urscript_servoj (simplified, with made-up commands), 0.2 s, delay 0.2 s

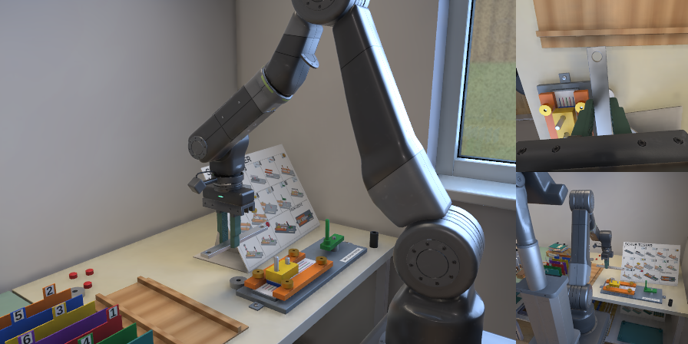R joints -6 33 96 0 52 96, 507 -16 126, 0 0 -100, 100 0 0, 22. Torso joints 442. Base. Camera -115 690 508, 59 -77 -24, -80 -61 -1
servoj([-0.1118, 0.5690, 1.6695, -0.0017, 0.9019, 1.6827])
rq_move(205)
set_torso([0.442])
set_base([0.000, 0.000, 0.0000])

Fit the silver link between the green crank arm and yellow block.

servoj([0.0957, 0.5082, 1.7430, -0.0151, 0.8899, 1.4924])
rq_move(255)
set_base([0.000, 0.000, 0.0003])
